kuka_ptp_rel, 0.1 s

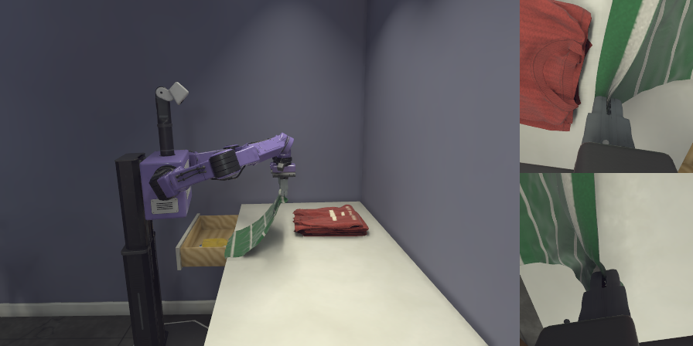R joints 115 38 77 87 -33 -112 2, 544 -165 1068, 1 4 -100, 99 -14 0, 2. L joints 94 22 100 76 -50 -121 -3, 578 68 1034, 6 -4 -100, -99 14 -7, 2. Torso joints 736. Base. Camera 283 -1547 1456, 11 97 -21, 99 -12 -3

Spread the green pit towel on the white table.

R: GRIP(5.4)
L: GRIP(1.0)
